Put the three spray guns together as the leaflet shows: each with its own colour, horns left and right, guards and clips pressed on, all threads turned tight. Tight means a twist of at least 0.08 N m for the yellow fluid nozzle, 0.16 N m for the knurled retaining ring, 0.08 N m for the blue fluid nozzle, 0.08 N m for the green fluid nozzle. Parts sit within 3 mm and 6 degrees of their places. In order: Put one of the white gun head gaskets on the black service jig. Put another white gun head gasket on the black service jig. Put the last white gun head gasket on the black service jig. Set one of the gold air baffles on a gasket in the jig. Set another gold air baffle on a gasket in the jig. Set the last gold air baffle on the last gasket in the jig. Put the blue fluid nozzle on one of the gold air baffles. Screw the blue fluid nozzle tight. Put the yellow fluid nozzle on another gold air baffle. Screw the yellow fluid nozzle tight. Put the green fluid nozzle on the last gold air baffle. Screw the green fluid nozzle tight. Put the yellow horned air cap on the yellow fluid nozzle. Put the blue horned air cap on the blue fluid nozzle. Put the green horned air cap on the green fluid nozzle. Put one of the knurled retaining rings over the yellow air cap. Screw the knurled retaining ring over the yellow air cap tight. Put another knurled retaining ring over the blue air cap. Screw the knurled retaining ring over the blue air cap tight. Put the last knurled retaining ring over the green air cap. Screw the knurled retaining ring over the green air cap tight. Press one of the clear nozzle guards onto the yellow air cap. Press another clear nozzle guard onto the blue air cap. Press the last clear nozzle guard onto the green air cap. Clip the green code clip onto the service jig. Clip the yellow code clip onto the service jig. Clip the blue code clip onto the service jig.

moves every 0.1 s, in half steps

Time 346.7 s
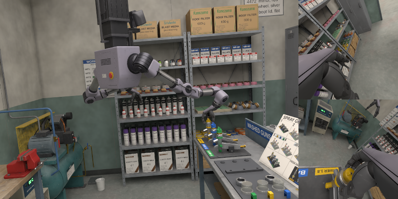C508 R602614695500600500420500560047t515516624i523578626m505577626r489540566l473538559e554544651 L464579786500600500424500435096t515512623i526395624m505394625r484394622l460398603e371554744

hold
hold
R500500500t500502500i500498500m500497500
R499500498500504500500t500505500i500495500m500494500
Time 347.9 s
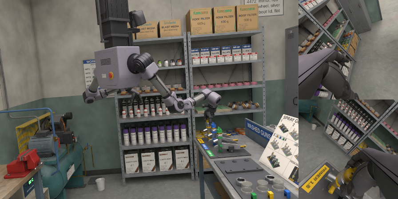C508 R602614694500600499497501600038t515520624i523573625m505573625r489540562l473538556e538567633 L464579786500600500424500435096t515512623i526395624m505394625r484394622l460398603e371553744

R501500502502602499500l500500498
R501500502502602499500r500500497l500500498
R503500500500602500500r500501497l500501498
R503500500500598500500
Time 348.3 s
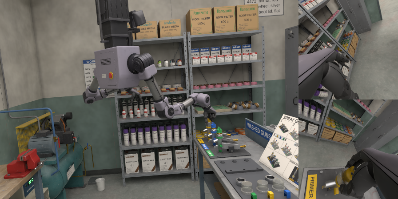C508 R602614694499600500567501574038t515519624i523573625m505572626r488541559l473539554e521575633 L464579786500600500424500435096t515512623i526395624m505394625r484394622l460398603e371554744

R503500500499598498500r500501498l500501498
R502500499499600498500
R502500499499600498500r500501498l500501498
R503500500497598500500
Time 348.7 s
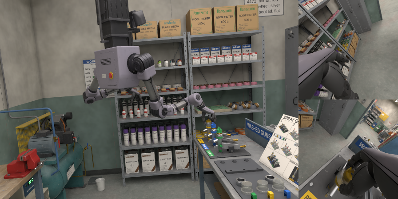C508 R602614694499600501600500509038t515519624i523573625m505572626r488542557l472540552e511575645 L464579786500600500424500435096t515512623i526395624m505394625r484394622l460398603e371554744

R503500500497598500500
R502500499499600498500
R502500499500600500500
R502500499498602501500
